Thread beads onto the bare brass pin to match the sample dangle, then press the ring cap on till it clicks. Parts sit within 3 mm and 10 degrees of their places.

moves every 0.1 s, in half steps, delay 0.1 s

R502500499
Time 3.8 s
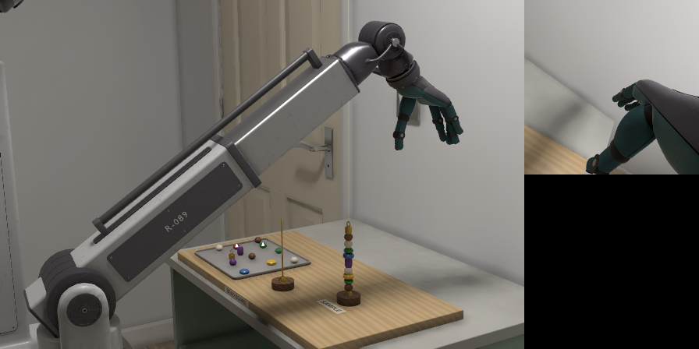C513 R577572631500600500589500545093t515490622i521603619m504605623r487605619l472601598e535536608

B495500500
B483500500
B468500500
B455500500
B447500500
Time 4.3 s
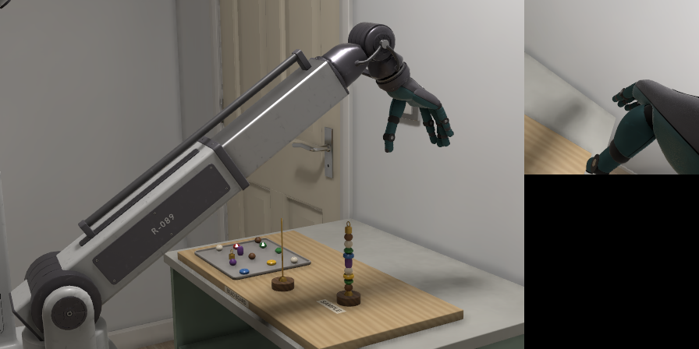C513 R567572626500600500589500546093t515490622i521603619m504605623r487605619l472601598e524535603

B445500500
B450500500
B460500500
B474500500
hold
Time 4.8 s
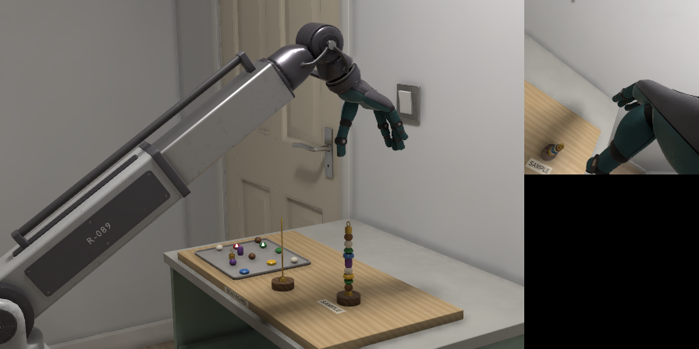C513 R546571615500600500589500546093t515490622i521603619m504605623r487605619l472601598e505536592

hold
hold
hold
R499498498
Ri499500500m500497500
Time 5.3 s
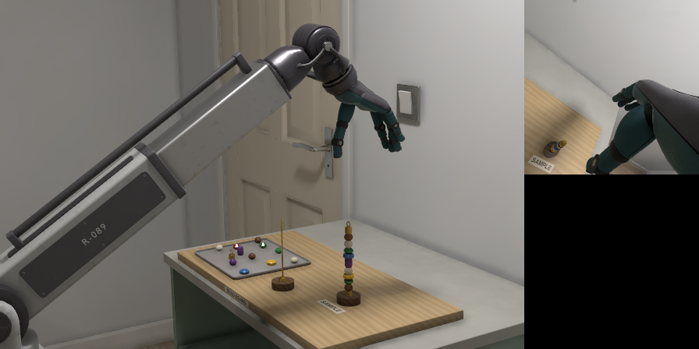C513 R546572615500600500589500546093t515490622i521603619m504605623r487605619l472601598e504536592

Ri498500500m500484501r500487503l500496502
Ri496500500m500454490r500461499l501477507
Ri495500500m501444474r502437478l506450499
Rm503454465r503446462l509443479
Rm502477474r503469462l507459471
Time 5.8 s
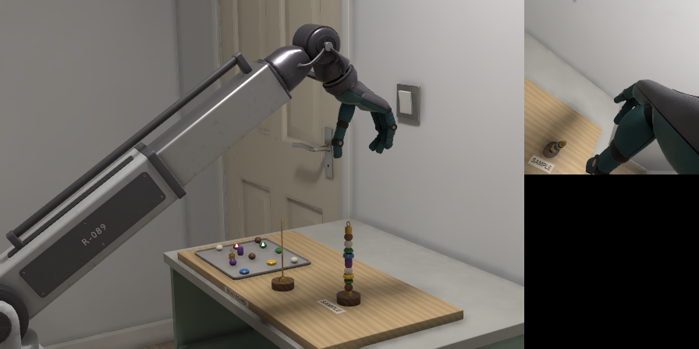C513 R546572615500600500589500546069t515490622i516603619m505545600r489542601l477552598e504536592

Rr501489478l505481474
Rm500497496r501497492
Rt500501500i500499500r501499497l502498493
R497502507t500505500i500496501
R490504518501498502500t500508500i500493502
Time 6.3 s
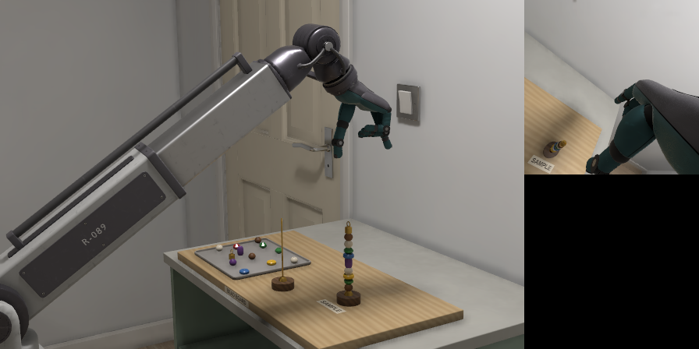C513 R546572616500600500589500546062t515492622i515602619m506536587r492532579l481533572e504536593

R478508537504496502500t500510500i500492503
R466516555505494504500t500510499i500491502
R457526567506492506500t500510494i500490495
R452534577506492506500t500511488i500489489
R451538580508492505500t500510487i500490485
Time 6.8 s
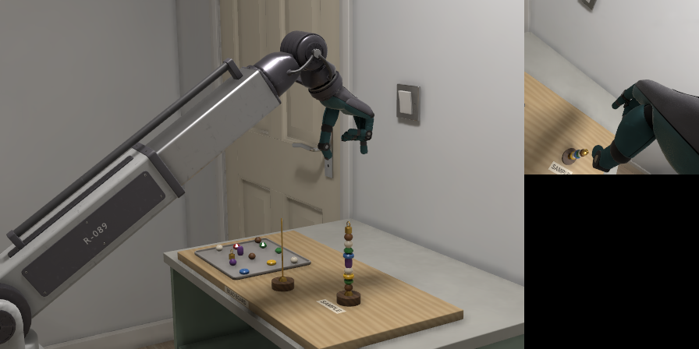C513 R536577631496600504586501550037t515509616i515586617m506536587r492532579l481533571e497541602

R450542578508492505500t501509490i501490489
R451546576509490506500t501509493i501490494
R453546576509490506500t501510496i501490498
R453548576508492505500t500504499i500499499m500500499r500500499l501500499
R452550575506492506500t501509497i501493497m500499497r500499497l501499497
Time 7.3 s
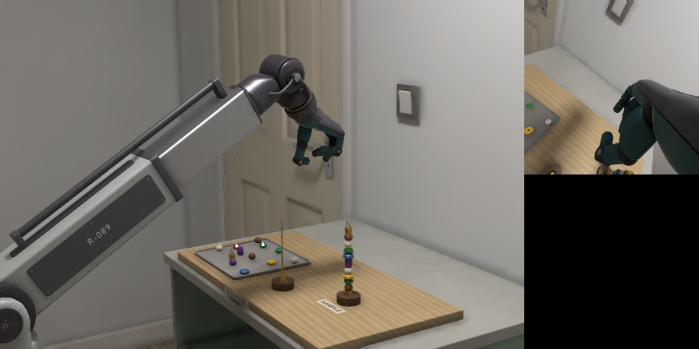C513 R523589651492599509582501557016t517523605i517572606m506536587r492532578l481533571e489552616

R452550575509490506500t500500499i500497500m500501500r500500499l501500500
R454552574509490506500t501500500i500499500m500501501
R454552574508492505500t501506499i501493498m500500499r500500498l501500499
R456552573508492505500t500501500i500500501m500500501r499500500l500500501
R455554571509490506500i500501501
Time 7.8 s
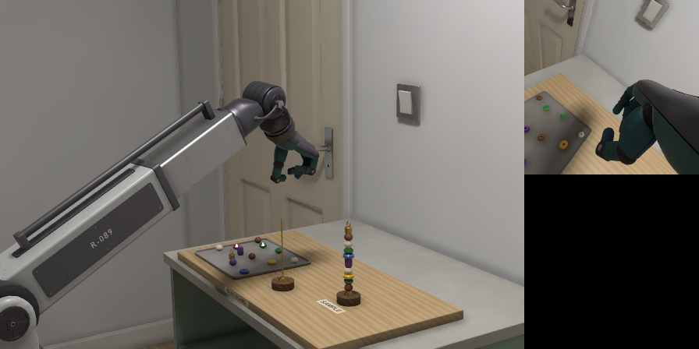C513 R510602671486598514577502564007t517529603i518566604m506536585r492531577l482532569e481564629

R455556571509490506500r500500501
R455556571509492506500
R456556570508492505500
R456558570508492505500
R458560569509492506500
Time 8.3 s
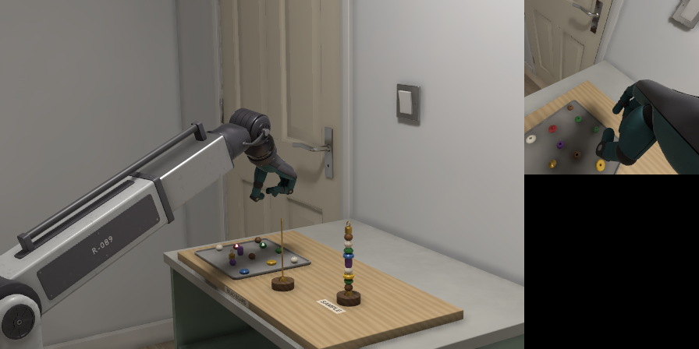C513 R498617691480596519572501570011t517526604i518569605m506536587r492531578l482532571e474578642

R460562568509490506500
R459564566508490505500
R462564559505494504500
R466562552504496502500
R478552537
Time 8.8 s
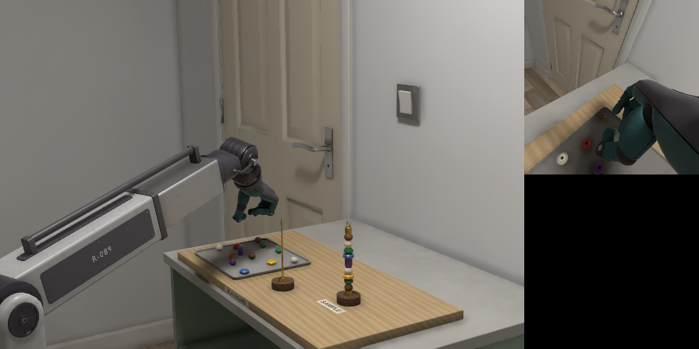C513 R487634707475594522567500574011t517526604i518569605m506536587r492531578l482532571e469593654

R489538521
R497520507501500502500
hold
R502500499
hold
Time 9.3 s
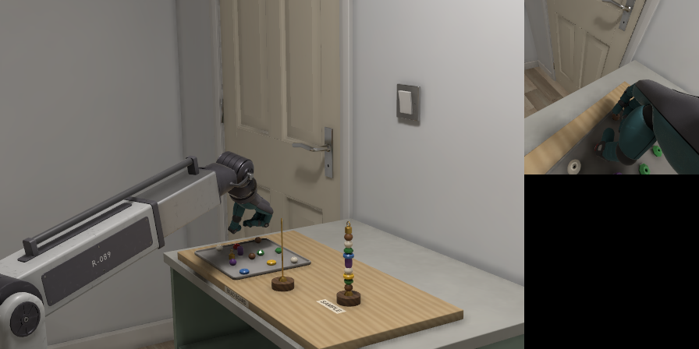C513 R485639710474594523567500575011t517526604i518569605m506536587r492531578l482532571e467598656

hold
hold
hold
R503498498
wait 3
R506504501
R513508506
R525514513
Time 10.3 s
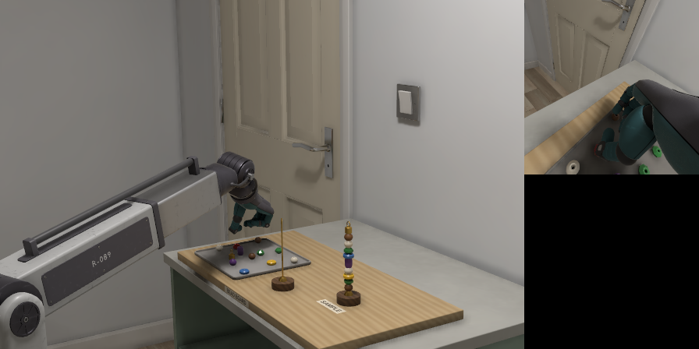C513 R486640711474594523566500575011t517526604i518569605m506536587r492531578l482532571e469598657

R529518517
R527516516
R522512512
hold
hold
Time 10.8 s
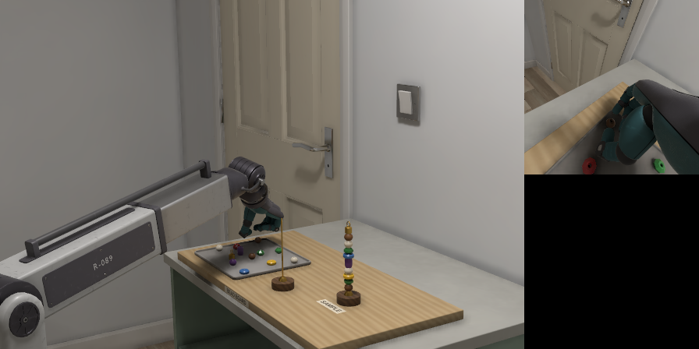C513 R492644715474594523566500575011t517526604i518569605m506536587r492531578l482532571e474601661

hold
R508512505502500499500t500501501i500498500
R513526509t500505500i500495499
R511530507
R507522503i501495499
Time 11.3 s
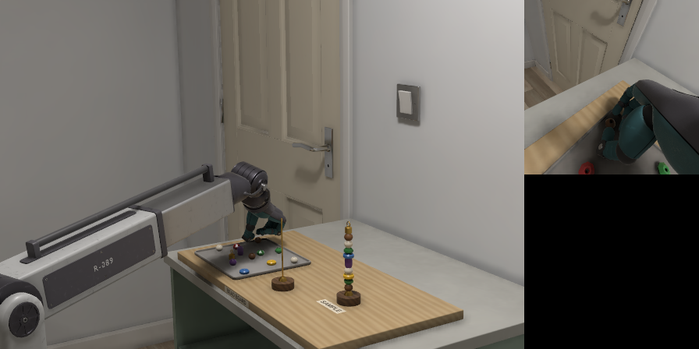C513 R493648716475594523566499575006t517530604i518565605m506536587r492531578l482532571e475605662

R502512499i501495499
Rt501502500
R502502499t500502500i500496499
Rt500503500i500496499
R502500499t500500501i500498500
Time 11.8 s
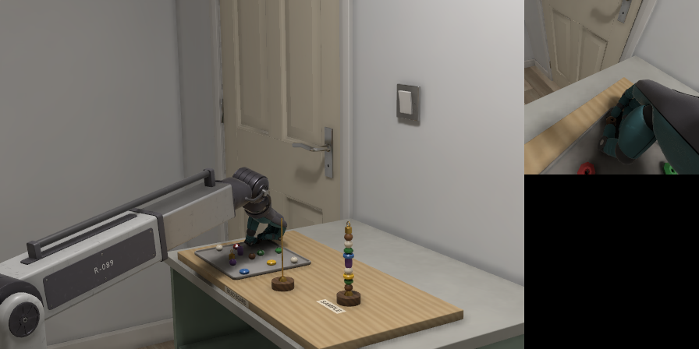C513 R493650716475594523566499575000t517533604i519559604m506536587r492531578l482532571e475606662

Rt500501499m500500499r500499499l501500499
Rt500502498i500498499m500498496r500499496l501500497
Rt501503498i501497498l502499496
Rm500498496r500499496l501499496
Rt500502499m500498496r500499496l501499496
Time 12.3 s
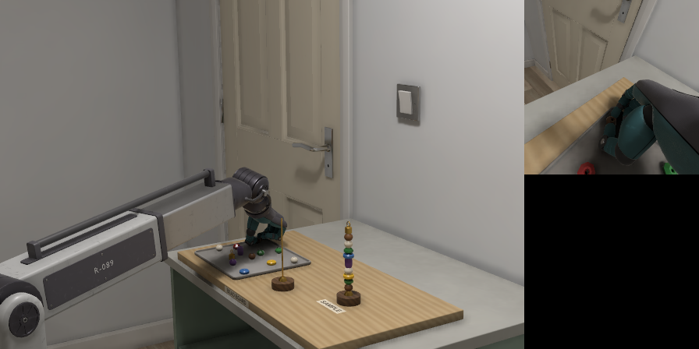C513 R493650716475594523566499575000t518534604i519559604m506534583r492530575l483531566e475606662

Ri500497499m500499496r500499496
R502498499r500499496l501500498
R502496499m500500497r500500497
R502496499
R502492499
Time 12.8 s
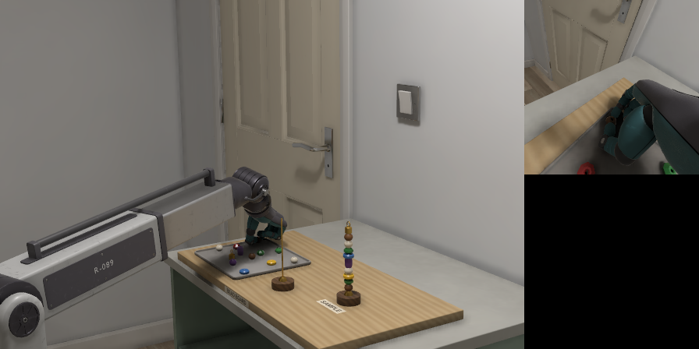C513 R493649716475594523566499575000t518534604i519560604m506533578r492530570l483531563e475606662

R502478496
R503462493
R506438480
R510422463500498500500
R513418442
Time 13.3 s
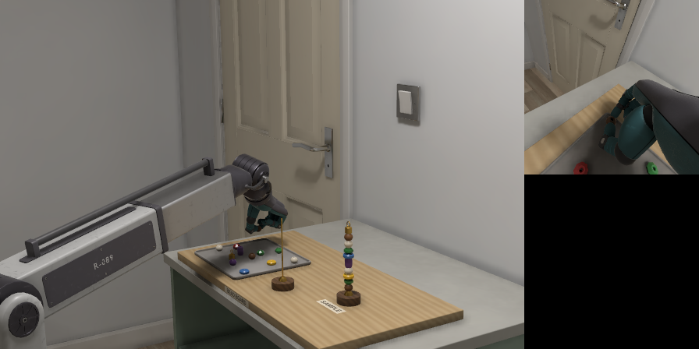C513 R494637712475594523566499575000t518534604i519560604m506533577r492530570l483531563e476596658

R517422428
R519432417498498501500
R520440412498496501500
R523448408
R524454402
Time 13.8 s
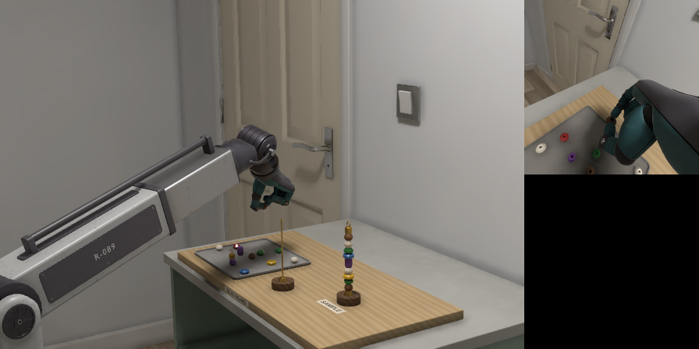C513 R499620691475594523565499576000t518534604i519560604m506533577r492530570l483531563e479581639

R525462400498498501500
R525466397498496501500
R527470396
R526476394
R525482393498498501500
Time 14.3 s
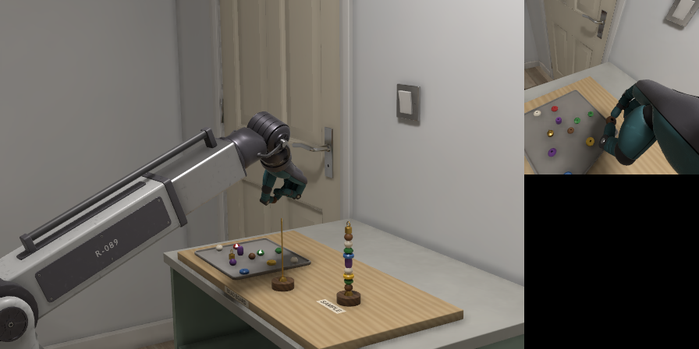C513 R504611664474594522564500577000t518534604i519560604m506533577r492530570l483531563e484574616

R525486393
R525494397498496501500
R524502407
R519506429
R512506452
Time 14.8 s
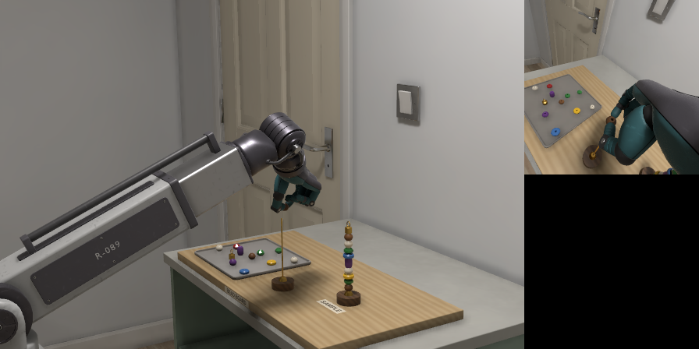C513 R510610640473594521562500578000t518534604i519560604m506533577r492530570l483531563e488574596

R507504477
R505502492
hold
hold
hold
R498500501
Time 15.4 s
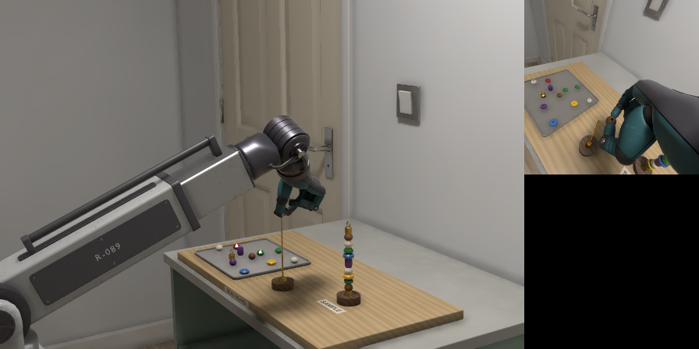C513 R510610637473594521562500578000t518534604i519560604m506533577r492530570l483531563e489574593

R497500502
R496500505
R495500508
R493500507
R494502506
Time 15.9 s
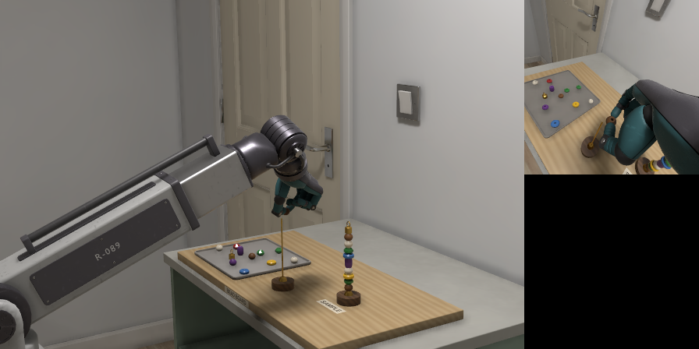C513 R509610639473594521562500578000t518534604i519560604m506533577r492530570l483531563e487574595

R494502506
R496504505
R496504505
R498506504
R498506501
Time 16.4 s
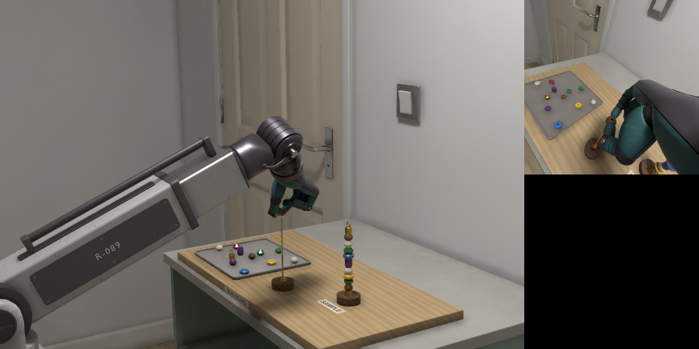C513 R507611640473594521562500578000t518534604i519560604m506533577r492530570l483531563e486575596

R500506500
R502506499
R503508501
R502510499
R502510499
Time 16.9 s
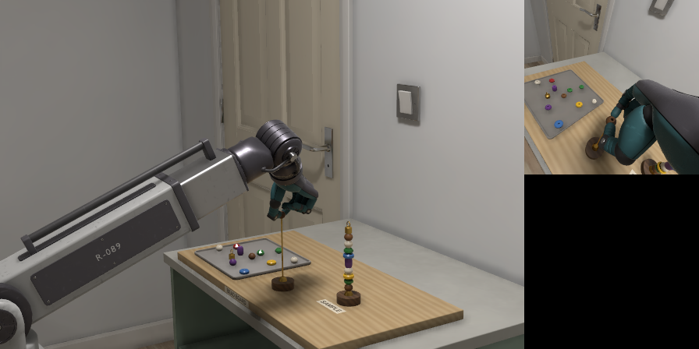C513 R507613640473594521562500578000t518534604i519560604m506533577r492530570l483531563e485577596

hold
hold
hold
R502510499
R502522499
R502542499
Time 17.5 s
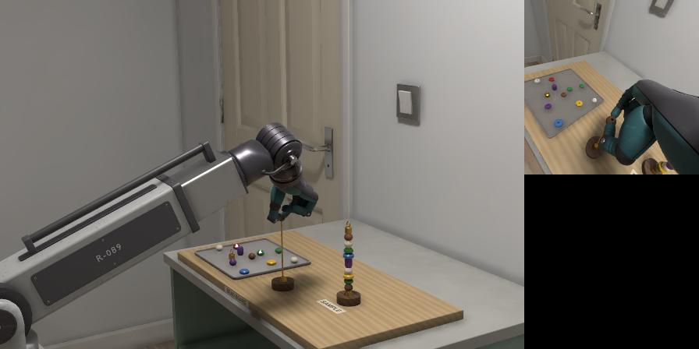C513 R507615640473594521562500578000t518534604i519560604m506533577r492530570l483531563e485579595

R502560499
R503580501
R502588499
R502584499
R502574499
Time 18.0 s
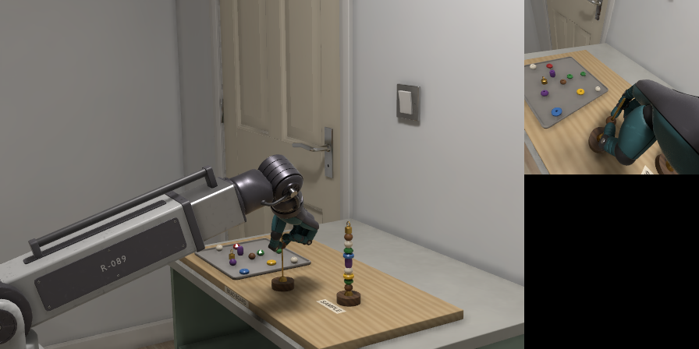C513 R507634640473594521562500579000t518534604i519560604m506533577r492530570l483531563e484595595

R502554499
R502534499
R502516499
hold
hold
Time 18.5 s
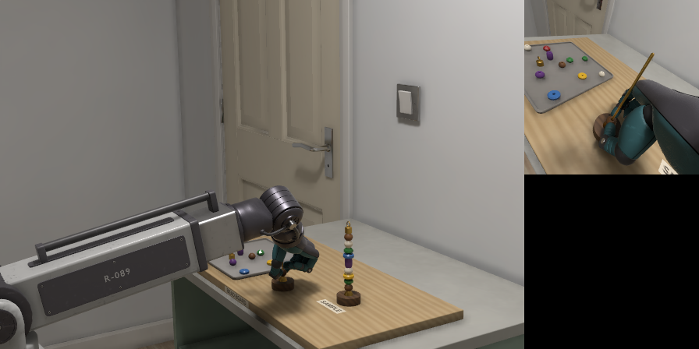C513 R507644640473594521562500579000t518534604i519560604m506533577r492530570l483531563e484602595

hold
R502502499t500501500i501498499
Rt500500499i500500499r500500501
Rt500499500i500501500r500500501
R502496499r500500499
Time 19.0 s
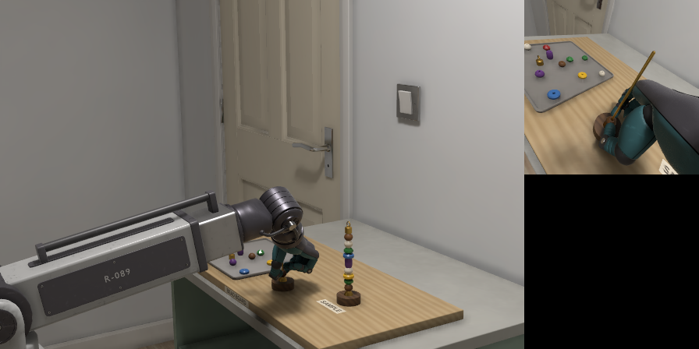C513 R507644640473594521562500578000t518534604i519561604m506533577r492530571l483531563e484602595

R502486499t500498500i500501500r500500499
R502472499t500498500
R502450499t500495500i499505501m500500501r500500501l500500501
R500428500500502500500t500493501i499509501m500501503r499501503l500500502
R502414499502514499500i499507501
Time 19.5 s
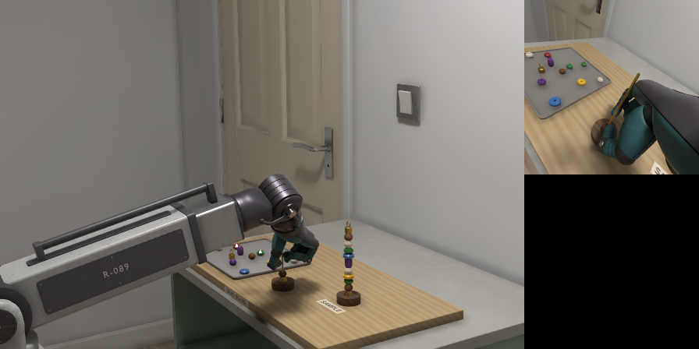C513 R507634640474594521562500578007t518528604i518566605m506534579r492530572l483531564e484594595

R502412499503528501500t499498500m500501503r499501503l500501502
R500412500501536502500m500501503r500501503l500501502
R500416507500538500500t500500499m500501503r500501503l500501502
R500440533500538500500m500501503l500501502
R498470565500536500500m500501503r500500502l500501505
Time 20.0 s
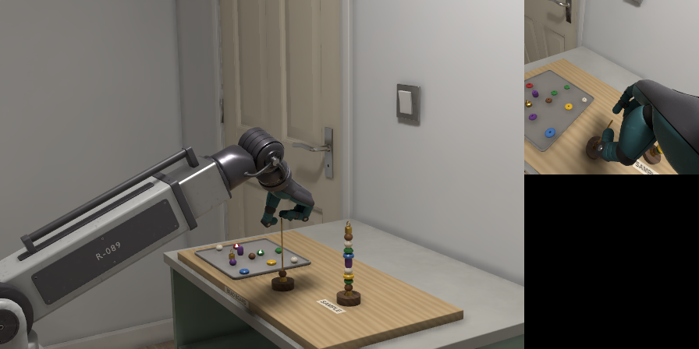C513 R507613643481594528583500556011t517526604i518569605m506535583r491531577l482532567e476577599

R495496583500536500500m500501503
R493512587500536500500m500501503l500501502
R494524584502538499500l500500501
R495530583502538499500
R496536580502536499500l500500501
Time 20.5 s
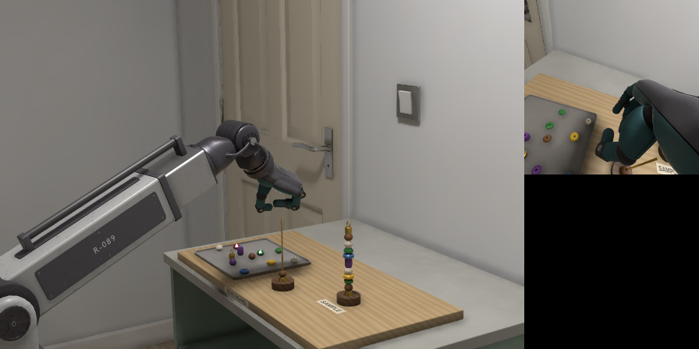C513 R506616665491594533597500525012t517526604i518569605m506536587r491531579l482532570e467579622

R495540579500536500500
R496544576500538500500
R496548573500538500500
R496554569502536499500
R495560564502536499500
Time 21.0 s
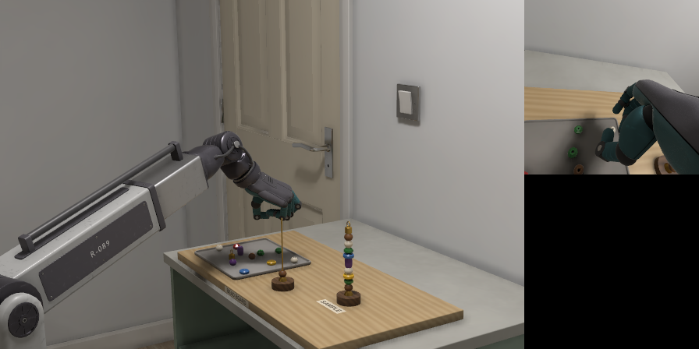C513 R505628685503594534600500492012t517526604i518569605m506536587r491531579l482532570e461588647

R497566556500536500500
R498566546500534500500
R499554529500520500500
R500538514
R502520503
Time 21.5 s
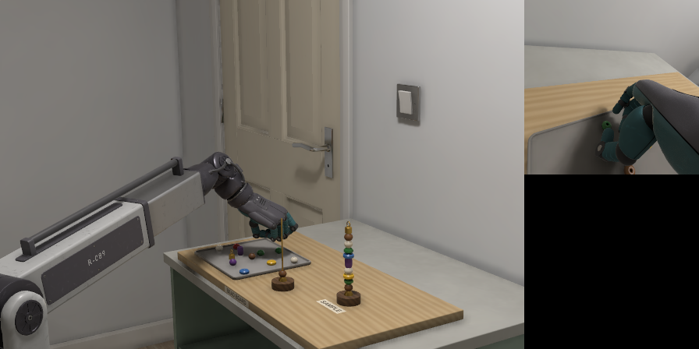C513 R504643695511594533595499470012t517526604i518569605m506536587r491531579l482532570e458601663

R503506501500500500500
R502500499
hold
R503502498t500502500i500498500
R510510496501504502500t500505500i500495499
R514520496501508502500
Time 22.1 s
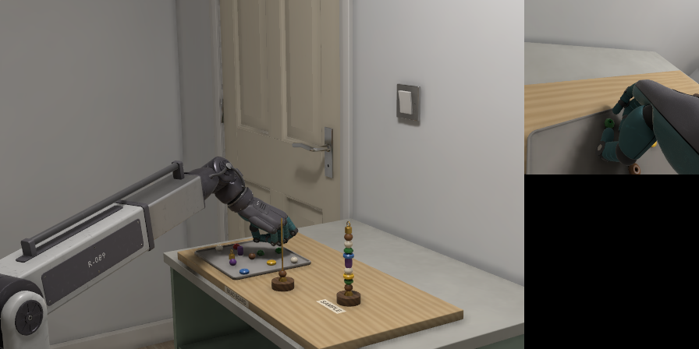C513 R505644695511594533595500469009t517527604i518567605m506536587r491531579l482532570e459602663

R512524497i501495499
R508522497t500502500i501496499
R503514498t500502500i501496499
Rt500502500i500496500
Rt500503500i500496500
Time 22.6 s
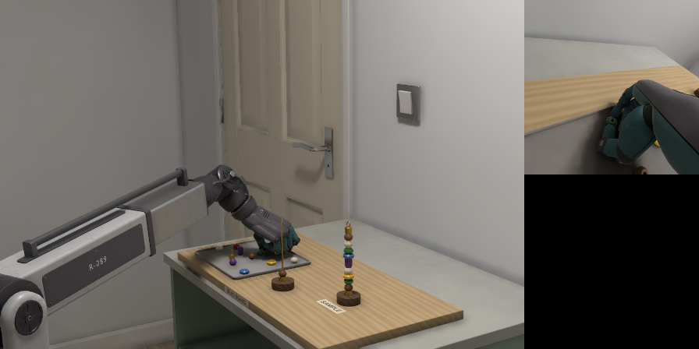C513 R506649695512594533594500467001t517532604i519561604m506536587r491531579l482532570e460606663

Rt500504500i500496499
Rt500501499i500499499m500500499r500500499
Rt501503498i501497498m500499496r500499496l501500497
Rm500498496l501499496
Rt501504498i501496498m500498496r500499496
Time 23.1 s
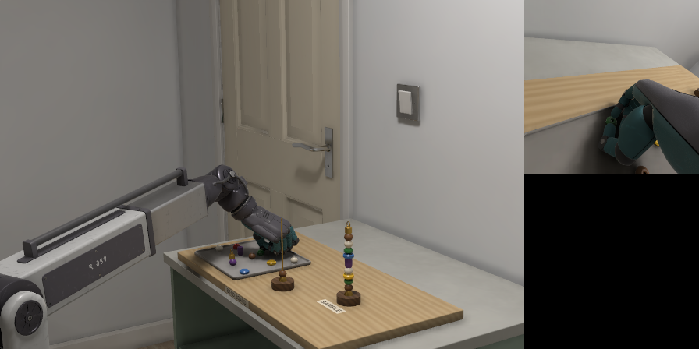C513 R506649695511594533594500467000t518534604i519560604m507535584r492531576l482532568e460606663

Rt499503498m500498496r500499496l501499496
Rm500498496r500499496
Rm500499496r500499496l501500496
Rm500499496r500499496l501500497
R502498499m500499496r500499496l501500497
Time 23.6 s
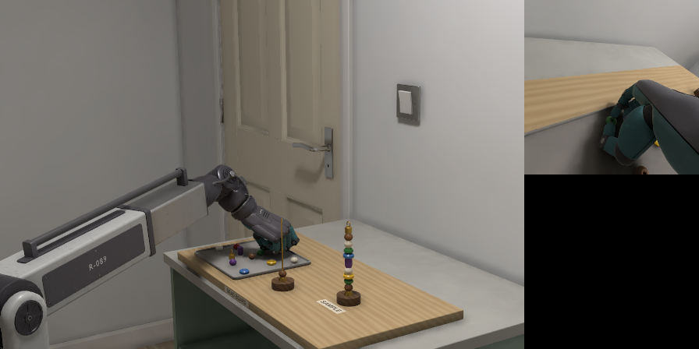C513 R506649695511594533594500467000t518534605i519560604m507533578r492529571l483531562e460606663

R502494499m500500497r500499496
R502492499
R502480499t500503497m500500498r500500497
R502468496
R503452489500494500500
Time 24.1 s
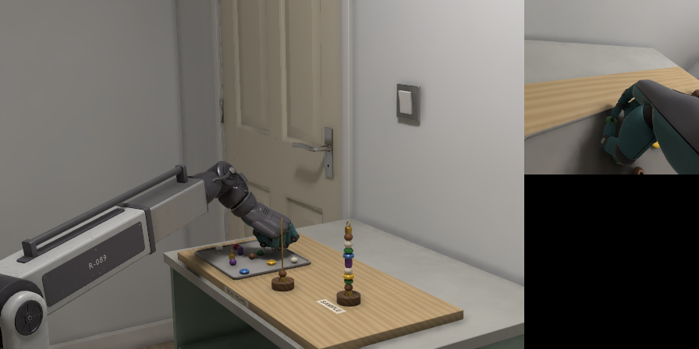C513 R506645695511594533594500467000t518534605i519560604m507532574r492529568l483531559e460602663

R504442483500484500500
R504438476500474500500
R504442472500468500500
R504446465500466500500
R503450460500464500500
